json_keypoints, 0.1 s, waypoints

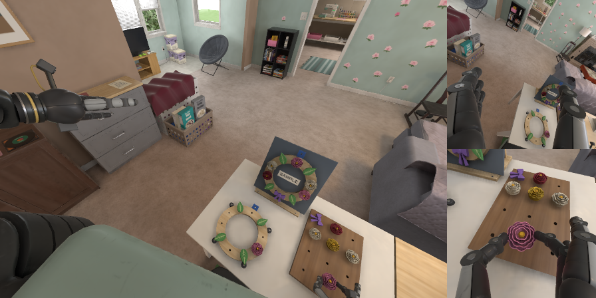R 291 -336 85, 76 -4 -65, 5 -99 11, 41, tips 0 -30 144, 23 85 142, 0 28 146, -23 81 144. L 395 446 617, 88 -21 -42, -6 -94 34, 126, tips 0 76 145, 23 -74 147, 0 -74 147, -23 -74 147. Base. Camera 125 27 860, 64 23 -73, 34 -94 0
{"right": {"points": [200.2, -331.7, 162.9, 289.4, -305.8, 81.0, 292.5, -366.5, 88.0], "thumb": [0.0, -30.4, 144.1], "index": [23.0, 85.3, 141.9], "middle": [0.0, 28.5, 145.7], "ring": [-23.0, 81.3, 143.6]}, "left": {"points": [289.2, 471.8, 667.9, 390.4, 377.9, 641.8, 399.3, 515.0, 592.1], "thumb": [0.0, 75.7, 144.9], "index": [23.0, -74.1, 146.5], "middle": [0.0, -74.1, 146.5], "ring": [-23.0, -74.1, 146.5]}, "base": [0.0, 0.0, 0.000]}

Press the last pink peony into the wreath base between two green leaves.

{"right": {"points": [269.5, -228.1, 170.1, 354.0, -192.2, 89.4, 365.1, -237.1, 94.4], "thumb": [0.0, 2.0, 130.4], "index": [23.0, 82.5, 143.4], "middle": [0.0, -18.8, 120.7], "ring": [-23.0, 78.7, 145.1]}, "left": {"points": [289.2, 472.0, 667.9, 390.4, 378.1, 641.8, 399.3, 515.2, 592.1]}}
